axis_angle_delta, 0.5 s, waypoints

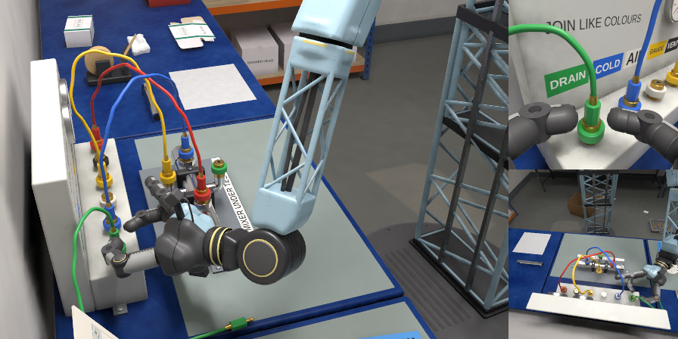R 890 155 906, 67 -71 -20, -73 -69 1, 26, tips 0 -26 158, 30 114 166, 0 23 160, -30 117 163. Base. Camera 998 957 1574, -33 -75 -57, -91 40 0

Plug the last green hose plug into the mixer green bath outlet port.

position: -6.0 6.8 2.3; rotation: 0.52 0.61 0.60 32.2; gripper: 2.8; thumb: 0.0 0.0 0.0; index: 0.0 1.1 -0.9; middle: 0.0 0.1 0.0; ring: 0.0 0.7 -0.6
base: 0.0 0.0 0.0
